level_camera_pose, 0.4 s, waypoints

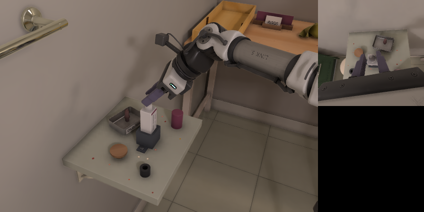R -17 415 593, -64 76 16, 23 0 97, 28. Camera 571, 1 60 80, 100 -2 0
R496604398436576516523500597028

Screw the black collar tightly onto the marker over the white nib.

R498599391450585512528503596042
